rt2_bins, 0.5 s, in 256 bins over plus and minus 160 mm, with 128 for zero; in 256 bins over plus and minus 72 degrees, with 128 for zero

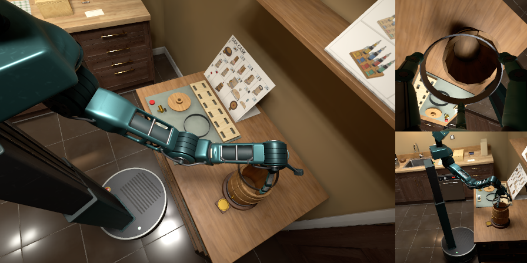R 428 -480 244, 0 1 -100, -95 31 0, 148, tips 0 -86 151, 74 43 151, -74 43 151. Base. Camera 34 -405 925, 43 26 -86, 68 -72 12

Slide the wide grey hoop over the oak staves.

0 114 114 123 128 128 121 14 128 128 128 128 128 128 128 128 128 128 128 128
